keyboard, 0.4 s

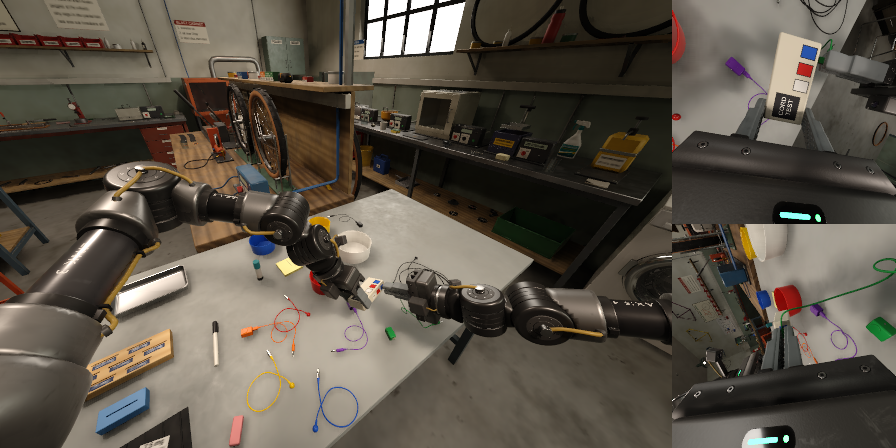R 138 464 385, -68 43 59, 32 90 -28, 4. L 53 474 358, 51 86 1, 70 -41 -58, 49. Base. Camera 601, 0 56 83, 100 0 0

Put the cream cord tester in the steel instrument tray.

R> a4 f3 w3 x4 L> x10
